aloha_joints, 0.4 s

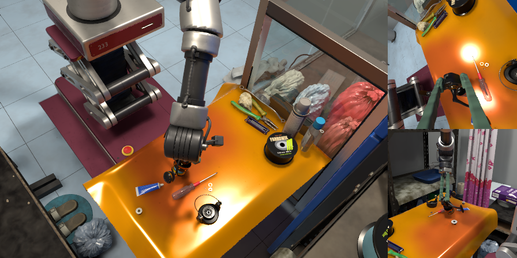R joints -14 76 -45 80 -116 -78 57, 550 -14 123, -29 37 -88, 89 -22 -39, 42. Torso joints 27. Camera 898 -342 909, -42 40 -82, 64 77 4
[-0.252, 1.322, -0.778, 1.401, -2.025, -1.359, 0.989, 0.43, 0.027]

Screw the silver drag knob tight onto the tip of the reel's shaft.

[-0.142, 1.281, -0.703, 1.481, -1.988, -1.445, 0.847, 0.33, 0.027]
